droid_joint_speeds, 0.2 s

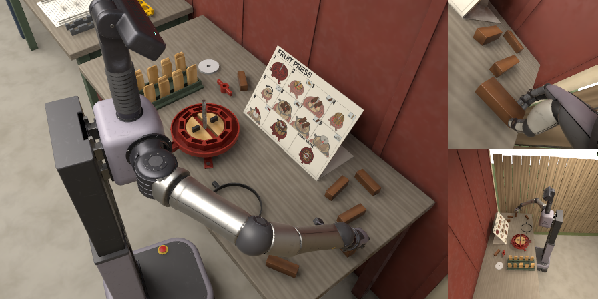R joints 88 60 59 67 -67 -22 -14, 578 -376 44, 0 0 -100, 99 17 0, 24, tips 13 20 105, 20 57 106, 6 57 106, -9 35 48. Torso joints 835. Base. Camera -8 -820 1245, 23 60 -77, 93 -36 0

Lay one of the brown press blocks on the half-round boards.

[0.58, 0.32, -0.07, 0.75, -0.52, -0.36, 0.31, 0.88, 0.000, 0.000, 0.000, 0.000, 0.000, 0.000, 0.000, 0.000, 0.000, 0.000, 0.000, 0.000, -0.005, 0.000, 0.000, 0.00]
